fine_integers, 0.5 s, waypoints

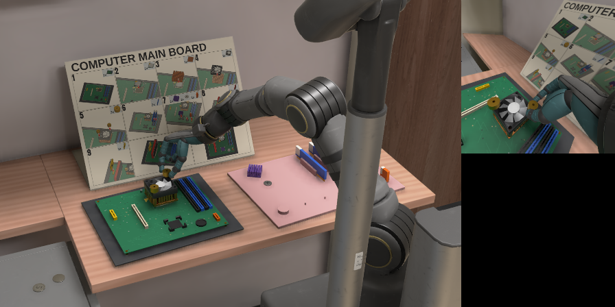R 535 249 941, -20 46 -87, 92 39 0, 10, tips 13 23 104, 13 54 106, 5 37 62. Base. Camera -779 674 1831, 78 -34 -52, -40 -92 1
53463,24881,94116,-14754,-22333,-3901,1008,1296,2254,10448,1310,5383,10576,512,3662,6229,0,0,0

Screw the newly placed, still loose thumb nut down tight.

53434,24854,94070,-16360,-21380,-4325,0,1643,5393,9066,1911,2156,8890,512,3665,5934,2,8,1
